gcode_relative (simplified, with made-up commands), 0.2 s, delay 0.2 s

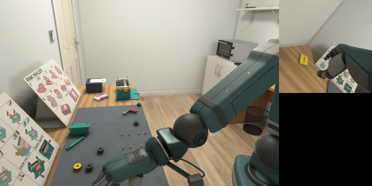R 512 308 167, 39 28 -88, 75 45 48, 29, tips 15 16 124, 15 77 126, 6 44 75. Base. Camera 393 542 527, 20 -90 -39, -98 -22 1

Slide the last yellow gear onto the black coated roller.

G91 G1 X21.6 Y-20.0 Z-0.2 A3.9 B3.5 C-5.9 S28.9
